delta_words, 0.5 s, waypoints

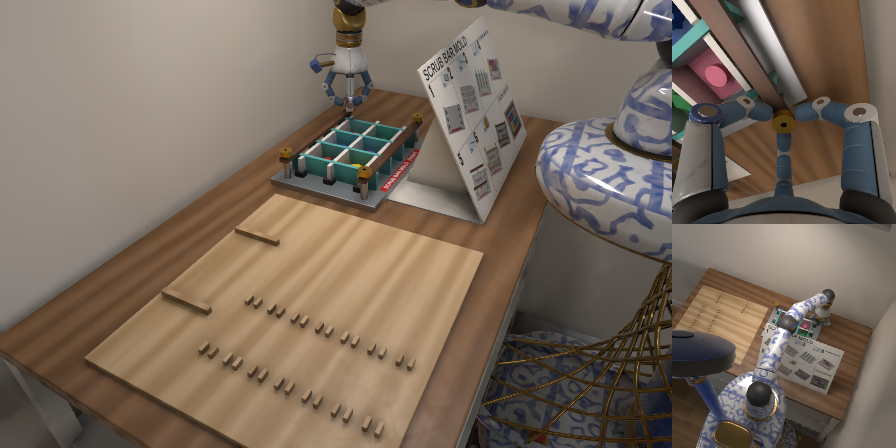R 24 454 1114, -1 100 -1, -4 1 100, 28, tips 0 -22 132, 19 11 133, -19 11 132. Base. Camera 522, -1 59 81, 100 2 0

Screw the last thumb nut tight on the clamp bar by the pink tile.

R right 0 ccw 59 open 1t500500500i501501500m500500500 B500500500
